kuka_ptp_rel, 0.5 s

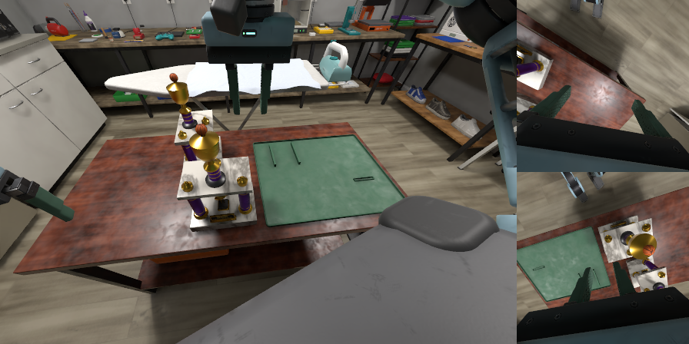R joints 156 34 -98 99 120 -97 87, 472 -147 362, 1 1 -100, 37 93 2, 37. L joints 128 54 -79 111 -81 103 -122, 477 265 246, 0 0 -100, 0 100 0, 110. Torso joints 340. Base. Head -26 49. Camera 206 -34 517, 59 -28 -76, -44 -90 0

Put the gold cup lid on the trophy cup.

R: PTP_REL {A1 0.53, A2 8.02, A3 0.73, A4 5.25, A5 -0.62, A6 -2.37, A7 -1.85}
